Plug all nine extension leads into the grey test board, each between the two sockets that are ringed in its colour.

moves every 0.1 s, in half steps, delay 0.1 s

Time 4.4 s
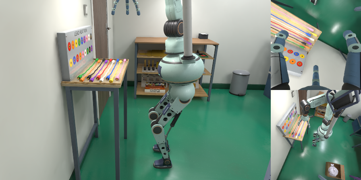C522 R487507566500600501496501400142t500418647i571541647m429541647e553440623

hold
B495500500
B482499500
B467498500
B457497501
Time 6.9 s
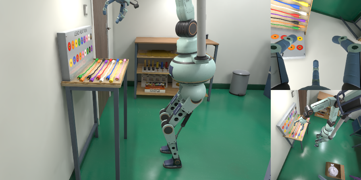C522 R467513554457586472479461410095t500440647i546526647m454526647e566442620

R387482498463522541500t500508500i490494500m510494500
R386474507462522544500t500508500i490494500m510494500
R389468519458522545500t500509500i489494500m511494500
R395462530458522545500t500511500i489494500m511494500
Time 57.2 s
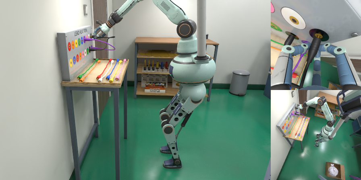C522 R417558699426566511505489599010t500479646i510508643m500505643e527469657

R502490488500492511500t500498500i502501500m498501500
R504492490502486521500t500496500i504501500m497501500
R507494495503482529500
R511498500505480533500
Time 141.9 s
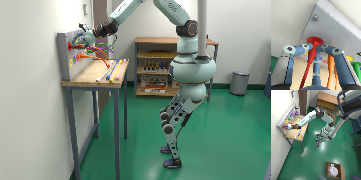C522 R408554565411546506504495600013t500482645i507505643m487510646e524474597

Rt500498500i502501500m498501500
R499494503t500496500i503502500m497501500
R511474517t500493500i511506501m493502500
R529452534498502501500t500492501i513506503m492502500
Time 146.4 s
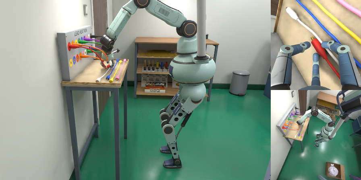C522 R448603642491579561508562422033t500475646i522512647m479512647e509487615

hold
hold
hold
Rt500505500i492497501m505497500
hold
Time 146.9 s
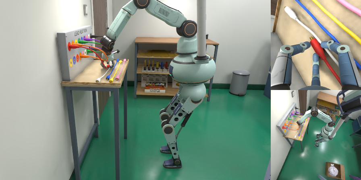C522 R448604642491579561508562422032t500475646i521511646m479512647e509488615

R499504503i496499501m505497500
Rt500505500i500501500m501500500
Rt500503499i494498498m506497498
Rt500509496i486494494m514493493
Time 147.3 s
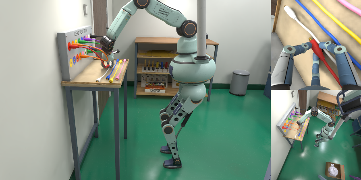C522 R448604642491579561508562422024t500480647i517508647m482510648e509488615

Rt500514493i479490489m521488488
Rt500515493i479489488m521488488
hold
hold
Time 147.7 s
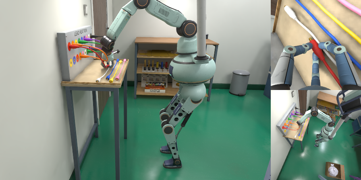C522 R448604642491579561508562422020t500482646i516507646m483508646e509488615

R500504500
hold
R500494496
R501474491
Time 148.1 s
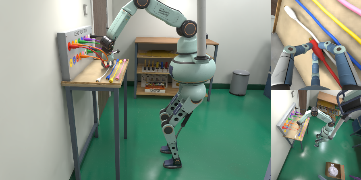C522 R448604642491578561508562422020t500482646i516507646m484508646e509488615

R503462481t500511495i482492491m517492491
R509466468t500509496i484494493m514494493
R507478469
R502490484m514493493
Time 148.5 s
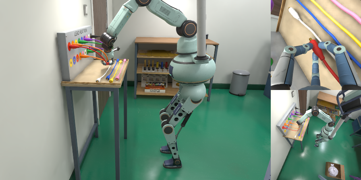C522 R449598638491579561508562422019t500483646i517507647m484508646e512484613

R501498497i483493492
hold
hold
R526488500t500513493i477490486m520489488
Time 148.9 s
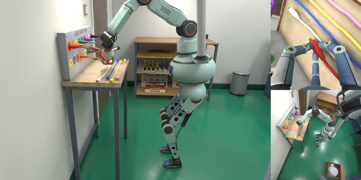C522 R449597636491579561508562422020t500483646i517507647m484508646e512483612

R554476500t500516492i474488484m523488486
R570468497t500518491i473487482m525487484
R576468495500498500500t500516492i474488484m524488486
R568460487504492498500t500518490i471487480m526486482
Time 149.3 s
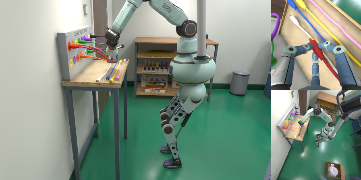C522 R459593636491579561508562422018t500484645i516506647m484508646e518475612

R556450479506484498500t500520488i469485477m529485479
R538436465507470497500t500522487i466484474m532483476
R522430454511460495500
R509432449514456497500t500519489i469486478m529485480
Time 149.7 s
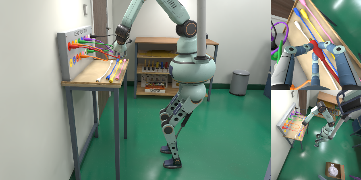C522 R471581631482577562519564426017t500484645i516506646m484507646e530463611

R499440451512454497500t500515492i473488483m525488485
R493446451512452497500t500518490i470486480m528487482
R487452453511452500500t500520488i468485476m531485478
R483458457512454502500t500521487i466484474m532484476
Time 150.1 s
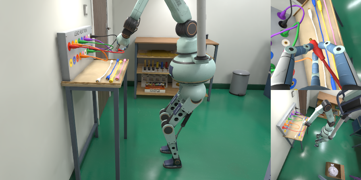C522 R471568620462571559544570444017t500484645i516506646m484507646e542454609

R477458460512452502500i466484475m532484477
R471462460512452502500
R466466464510454503500t500519490i469486478m530486480
R460470465510452503500t500513494i474489484m524489486
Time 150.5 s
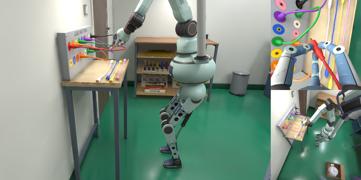C522 R465558610442566548559574469017t500485645i516506646m484507646e548450611

R454472467510452503500t500515492i473488482m526489484
R444478469510452503500t500517490i470487479m529487481
R437486472510452503500t500520488i467485476m531486478
R429504475510456503500t500521487i466485474m533485476
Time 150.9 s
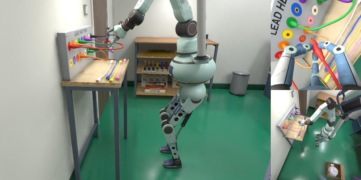C522 R455552602427562529564576498017t500485645i516506646m484507646e551448614

R420522479508460503500t500521488
R417548486503472503500
R418574495501486502500t500520488
R425586500500494500500
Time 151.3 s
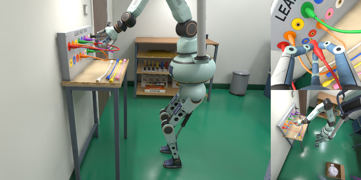C522 R438557597421560511561577521017t500485645i516506646m484507646e541454613

R427588502
R439576503
R454560504
R476534503
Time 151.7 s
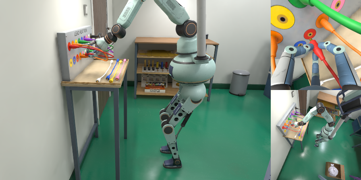C522 R423575597421560509560576523017t500485644i516506646m484507646e524469610

hold
Rt500517490i468486477m531487479
Rt500512494i473489483m525490485
R497500499
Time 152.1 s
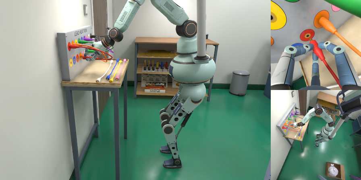C522 R420579598420560509560577522017t500485644i516506646m484507646e520473610

R488500498
R480500498
R481502497
R488502498
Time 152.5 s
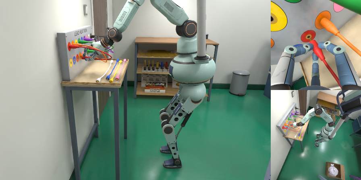C522 R417579597420560509560577522017t500485645i516506646m484507646e520474609

R489500500
R491500499
R491502499
R490504497
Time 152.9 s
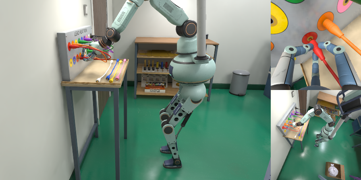C522 R415579597420560509560577522017t500485645i516506647m484507646e518475609

R489504500
R487500501i473490483m526491485
R487500501t500514493i471489481m527490483
R487500501t500516492i468487478m530488481
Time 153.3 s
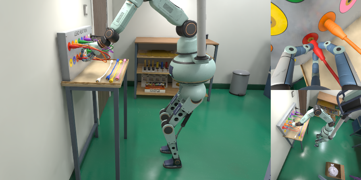C522 R413580597420560509560577522017t500485645i516507647m484508646e517477609

R489500500t500518490i466485474m532486477
Rt500519490i465484473m534485476
hold
Rt500518490
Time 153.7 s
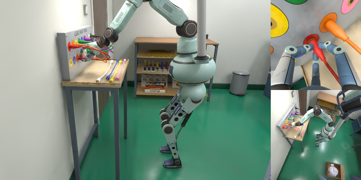C522 R412580597420560509560577522017t500486645i516507646m485509646e517477609

Rm533485476
R496502500
R495502498
R488502498
R480502499
R476504499
R474504500
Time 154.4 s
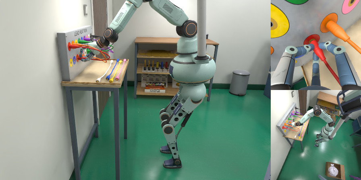C522 R411580597420560509560577522016t500487644i515508646m484509646e517478609

R477506501t500519488i468482475m531482477
R477506501
hold
hold
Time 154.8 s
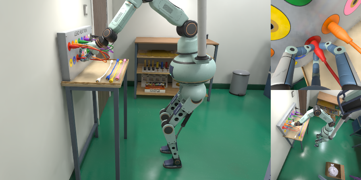C522 R410580597421560509560577522016t500488643i515509646m484510646e516479609

R489502500t500514492i474485483m525485484
R498500501t500505498i490494496m509494496
R498498501t500499500i501501500m500501500
R497494499t500497500i502502500m498502500
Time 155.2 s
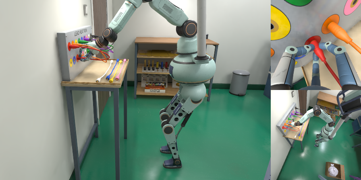C522 R410580597421560509560577522017t500488644i516509646m484509646e516478609

R509472490t500495500i504502500m497502500
R527446482t500490502i506503500m494503500
R547424489t500490502i506503499m495502500
R558418500i503502500m497501500
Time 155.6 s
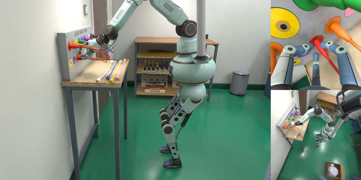C522 R412573595420560509560577522027t500482644i520512647m480512646e520473609

R564422509500504500500t500496501
R573430514499510498500t500498501
R588448514497522499500t500498501
R602464517496536500500t500505500i495497500m505497500
